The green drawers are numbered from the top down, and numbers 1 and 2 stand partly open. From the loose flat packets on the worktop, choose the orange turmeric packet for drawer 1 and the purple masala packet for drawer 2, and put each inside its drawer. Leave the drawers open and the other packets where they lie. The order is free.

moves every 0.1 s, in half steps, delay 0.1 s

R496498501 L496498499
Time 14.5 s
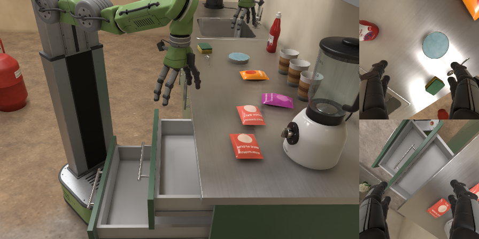C535 R500609445500600500569500572126t518426647i518574647m482574647r482426647e433562481 L588610635500600500431500427126t518574647i518426647m482426647r482574647e515556610

Lt500502499i500498499m500498499r500502499
Lt500510495i500490495m500490495r500510495
L494496499t500519488i500480489m500480489r500520489
Lt500522483i500476484m500476484r500524484
Lt500517485i500481486m500481486r500519486
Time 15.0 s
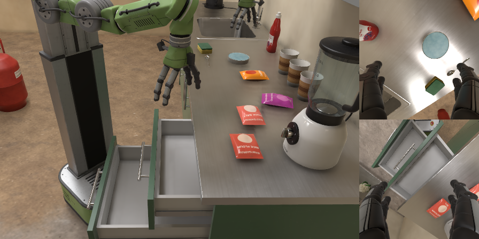C535 R500609445500600500569500572126t518426647i518574647m482574647r482426647e433562481 L588610635500600500431500427126t518584641i518417642m482417642r482583642e515556610

hold
Lt500503497
Li500498499m500498499r500502499
Lt500499501i500501500m500501500r500499500
R495498485 L496498489500504500500t500493507i500508505m500508505r500492505
R491498463500504500500 L498498471500508500500t500487511i500513508m500513508r500487508
R483498433500506498500 L499500447500516500500t500488509i500513508m500513508r500487508
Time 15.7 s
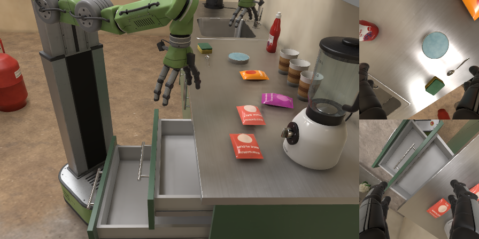C535 R500609444500600500569500572126t518426647i518574647m482574647r482426647e433562481 L588610635500600500431500428126t518598630i518402631m482402631r482598631e515556610

R472500408500508498500 L500502422500522500500t500498501i500502501m500502501r500498501
R458500397500510500500 L502502411500526500500t500491504i500513506m500513506r500487506
R446498399500512500500 L503502409500528500500t500499501i500502502m500502502r500498502
R436498405498512500500 L503502409498528500500t500498502i500503503m500503503r500497503
R427498411498510500500 L500504410498526500500t500500501i500500501m500500501r500500501
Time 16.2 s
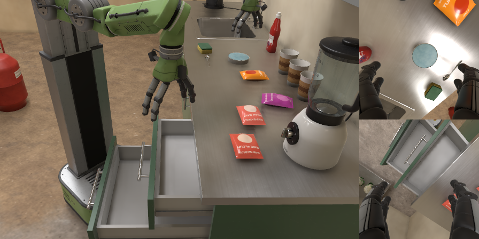C535 R494610425499600501574500568126t518426647i518574647m482574647r482426647e431558469 L589611618500600501420500440126t518585639i518415639m482415639r482585639e515561600

R421496418498510500500 L502502413500526500500t500493503i500512505m500512505r500488505
R416496421500512500500 L502502413500526500500t500482508i500529510m500529510r500471510
R414498425500512500500 L502502411498526500500t500498501i500504502m500504502r500496502
R409500426498510500500 L503504409498528500500t500503500i500493498m500493498r500507498
R406500431498510500500 L503504409500528500500t500510496i500483494m500483494r500517494
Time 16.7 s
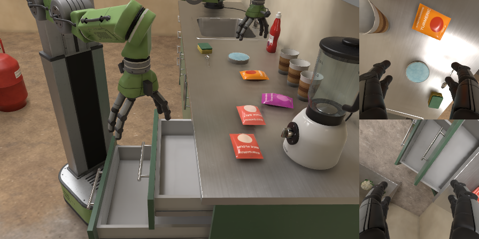C535 R475609403500600501580500560126t518426647i518574647m482574647r482426647e422557458 L591612595500600500408500461126t518574645i518432647m482432647r482568647e515563589

R404498433500512500500 L502504411500528500500
R404498439500512500500e458486467 L503500417498526498500i500495497m500495497r500505497e509496457
R404498443500510500500 L502502423498524498500e509494459
R414498453500508500500e477490483 L501500437498518500500e509492465
R428496462498508500500e472496478 L500500453500514500500e508490481
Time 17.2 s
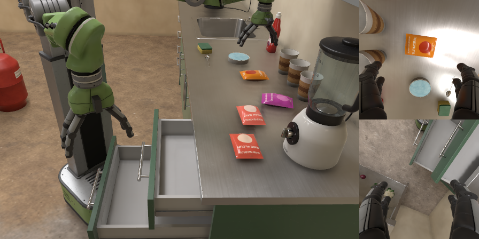C535 R452609385501600501586499552126t518426647i518574647m482574647r482426647e410556450 L593614572500600500401500485126t518584641i518417641m482417641r482583641e516562578

R452500478 L500500469500510500500
R474498488 L500500480
R488498498500502502500 L498498491498502500500
hold
hold
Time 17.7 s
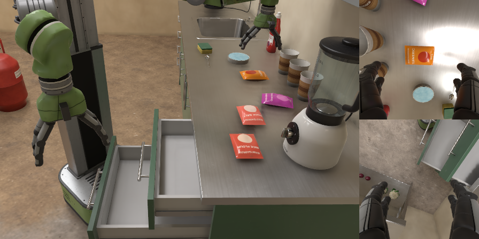C535 R439609377501600500588500548126t518426647i518574647m482574647r482426647e405556447 L594614562500600500400500494126t518584641i518416641m482416641r482584641e517560574

hold
hold
hold
R495498503 L493496503
hold
R495498503 L494496501
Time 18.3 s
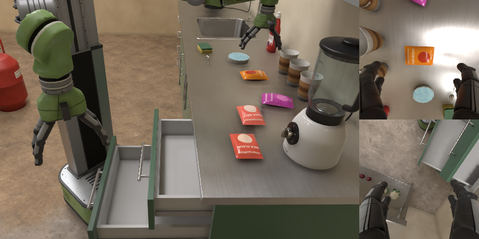C535 R439609377500600500588500547126t518426647i518574647m482574647r482426647e405556447 L593614562500600499400500495126t518584641i518416641m482416641r482584641e517560574

hold
hold
L496498501
R496506501 L496504501
R495520503e503520496 L496518501e503520496
R497536504e503538496 L496536501e503540496
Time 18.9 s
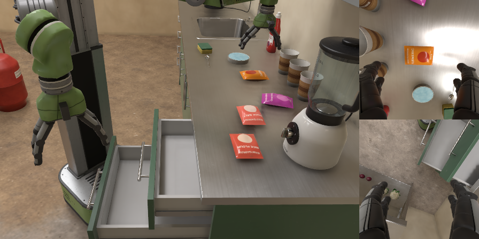C535 R439610377500600500588500547126t518426647i518574647m482574647r482426647e405556447 L593614562500600499400500495126t518584641i518416641m482416641r482584641e517561574

R497550504e503552496 L496552501e503552496
R500556500e503552496 L498556500e503550496
R498560502e503554496 L498558502e500550498
R498552502e503550496 L498552502e500548498
R495542503e502544498 L495542503e503544496
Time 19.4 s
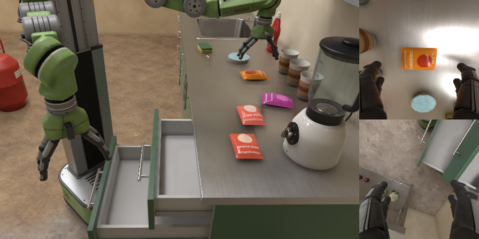C535 R439623378500600500588500547126t518426647i518574647m482574647r482426647e405569447 L593627562500600499400500495126t518584641i518416640m482416641r482584641e517574574

R495530503e503534496 L496528501e503536496
Re503520495
R498502502
hold
hold
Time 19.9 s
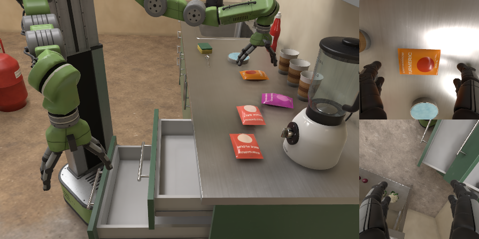C535 R438629378500600500588500547126t518426647i518574647m482574647r482426647e405577447 L593634562500600499400500495126t518584641i518416641m482416641r482584641e517582574

hold
L496514501t500496502i500502501m500502501r500498501
L498532502502502500500t500494503i500504503m500504503r500496503
L498550502t500495503i500504503m500504503r500496503
L498556502i500504503m500504503r500496503
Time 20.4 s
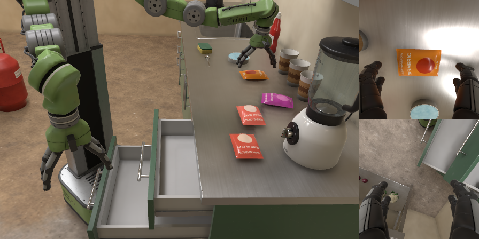C535 R438630378500600500588500547126t518426647i518574647m482574647r482426647e405577447 L593637563500600500400500495126t518581642i518417641m482417641r482582641e517582574

L496554501t500495502i500510504m500510504r500490504
L496540501t500501500i500502501m500502501r500498501
L496524501t500498501i500508503m500508503r500492503
L496510501t500502500i500497499m500497499r500503499
hold
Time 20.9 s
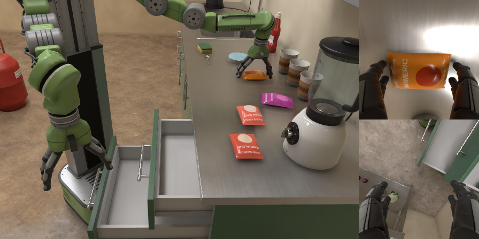C535 R439630378500600500588500547126t518426647i518574647m482574647r482426647e405577447 L593649563499600500400499495126t518577645i518425645m482425645r482575645e517585574

L496500501t500502499
hold
hold
Lt500493503i500503502m500503502r500497502
Lt500490502i500505502m500505502r500495502
Lt500493502i500506502m500506502r500494502
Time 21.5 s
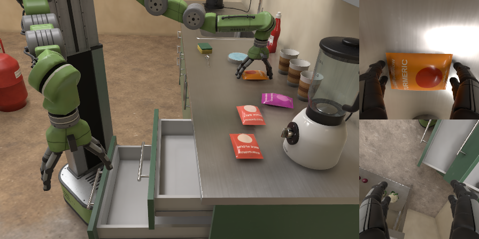C535 R438630378500600500588500547126t518426647i518574647m482574647r482426647e405577447 L593650563500600500400500495126t518577645i518422645m482422645r482578645e517585574

Lt500499500i500506501m500506501r500494501
Lt500502500i500506500m500506500r500495500
Lt500499500r500496500
Lt500496500i500499500m500499500r500501500
Li500499500m500499500
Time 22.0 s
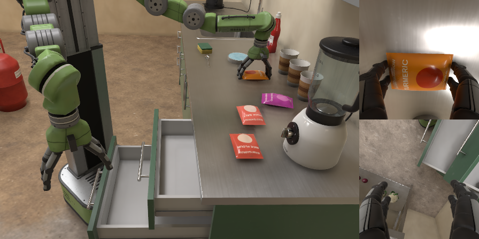C535 R438630378500600500588500547126t518426647i518574647m482574647r482426647e405577447 L593650563500600500400500495124t518571647i518431646m482431646r482570646e516585574

Lt500499501i500506502m500506502r500495502
Lt500497502i500514503m500513503r500488503
L496494499t500495502i500514503r500488502
L496482499i500510502m500509502r500489502
L496466499500502498500t500494502
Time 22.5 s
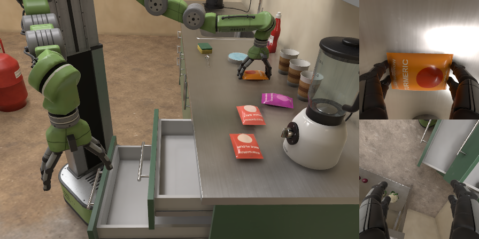C535 R438630378500600500588500547126t518426647i518574647m482574647r482426647e405577447 L593649563499600500400499495121t518570647i518433647m482433647r482569647e516585574

L493442496500504498500
L482428486500506500500
L462434466500516500500
L442454445500526500500
L425476429500534502500
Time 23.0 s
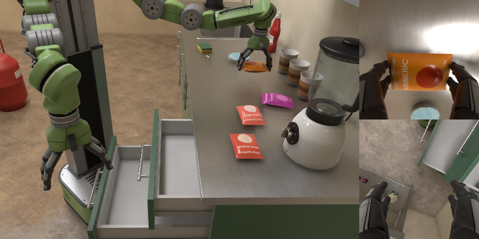C535 R439630378500600500588500547126t518426647i518574647m482574647r482426647e405577447 L590637559501600500400501501121t518570647i518433647m482433647r482569647e514586572

L417488417500538502500
L412498414500540502500
L412498414500540502500
L414500414500540502500
L414500414500542502500
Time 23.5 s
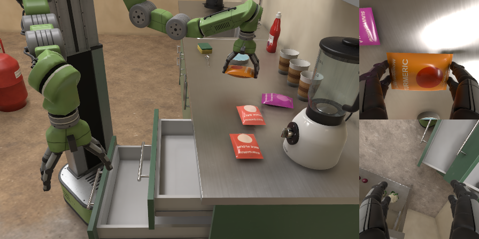C535 R438630377500600500588500547126t518426647i518574647m482574647r482426647e405577447 L568634537501600500407501536121t518570647i518433647m482433647r482569647e500594564

L414502414500542502500
L416500415500540502500
L416502415500540502500
L415502417500540502500
L413504416500540502500
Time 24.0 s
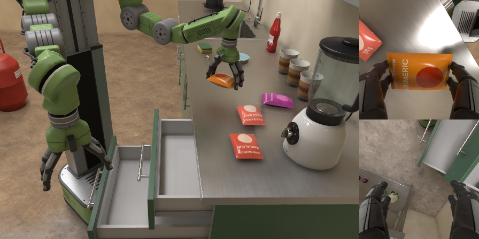C535 R438630377500600500588500547126t518426647i518574647m482574647r482426647e405577447 L547635515501600500426500567121t518570647i518433647m482433647r482569647e487597556

L415504417500540502500
L417504417498540500500
L417504419498540500500
L417506419500540502500
L417506419500540502500
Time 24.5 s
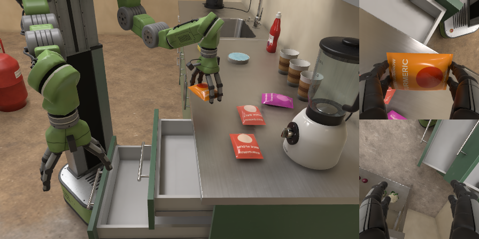C535 R438630377500600500588500547126t518426647i518574647m482574647r482426647e405577447 L526637493501600500454501589121t518570647i518433647m482433647r482569647e476599548

L417506417498540502500r500488503
L419506420498538500500
L423510418500536500500
L432516422500534500500
L453522433498526502500
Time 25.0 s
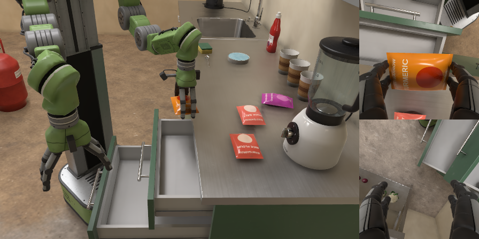C535 R438630377500600500588500547126t518426647i518574647m482574647r482426647e405577447 L505640471501600501487500599121t518569647i518433647m482432647r482569647e469599538

L474526448498516502500
L490520469
L499510487498502500500
hold
hold
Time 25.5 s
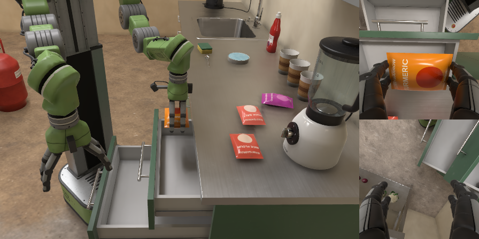C535 R438630377500600500588500547126t518426647i518574647m482574647r482426647e405577447 L500645461500600500498500600121t518569647i518432647m482432647r482569647e467598530

hold
hold
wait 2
L501498504
L503498505
L503498505
